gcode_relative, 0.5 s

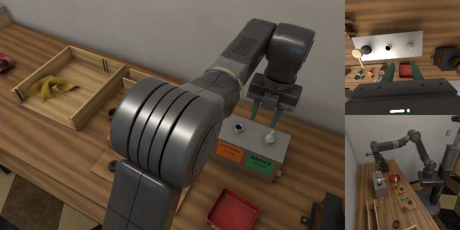R 663 99 259, -1 0 -100, 32 -95 0, 42. Camera 184 -73 805, 44 48 -76, 73 -68 -1

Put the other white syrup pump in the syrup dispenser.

G91 G1 X-99.2 Y54.0 Z-3.9 A0.3 B-0.3 C0.0 S41.7
